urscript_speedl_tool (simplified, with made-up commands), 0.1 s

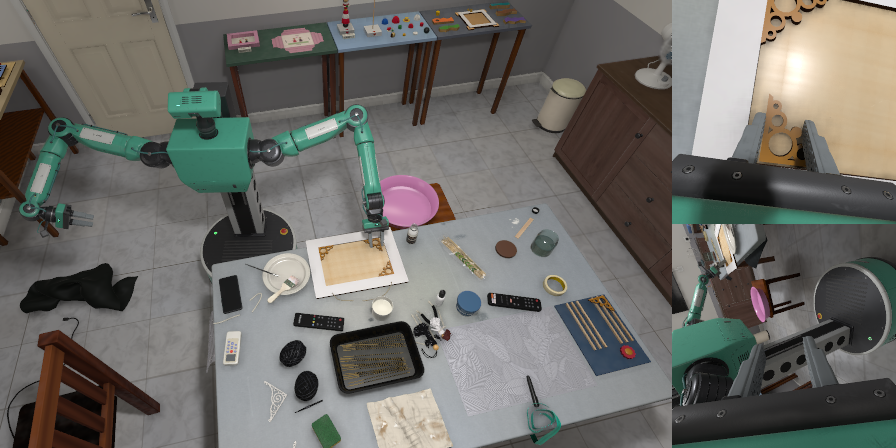R -1058 1364 1066, 87 47 13, -46 88 -6, 42. L 167 1527 1050, 8 88 -46, -98 0 -18, 40. Base. Camera 1545, -1 80 61, 100 1 0

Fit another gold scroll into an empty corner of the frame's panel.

right: speedl(in_tool([0.000, 0.000, 0.000, 0.00, 0.00, 0.00]), a=5)
right: rq_move(158)
left: speedl(in_tool([-0.011, -0.007, -0.006, 0.02, 0.00, 0.01]), a=5)
left: rq_move(139)
set_base([0.000, 0.000, 0.00])
